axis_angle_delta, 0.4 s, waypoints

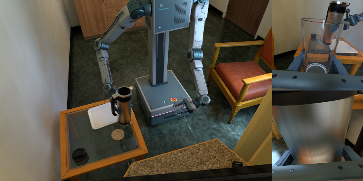R 445 -472 622, 89 34 -29, 39 -91 13, 101. L 560 -121 607, -5 -99 -11, -100 5 0, 61. Camera 1348 -585 1692, -69 16 -70, 28 96 -6

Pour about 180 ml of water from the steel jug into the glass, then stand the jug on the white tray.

right position: 8.3 6.8 2.4; rotation: -0.73 -0.38 0.56 11.8; gripper: 9.0
left position: -0.1 0.1 0.1; rotation: -0.83 -0.54 -0.13 0.2; gripper: 5.1
